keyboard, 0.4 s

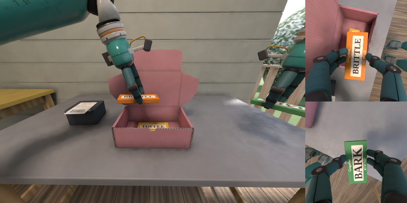R 348 109 274, -5 99 11, 85 -2 53, 46, tips 0 -31 145, 12 32 146, -12 32 146. L -43 97 293, 30 95 11, 17 6 -98, 43, tips 0 31 145, 12 -27 146, -12 -32 147. Base. Head 0 22. Camera 266, 0 37 93, 100 0 0

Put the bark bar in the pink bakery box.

R> x15 L> d40 f51 w14 e8 x15
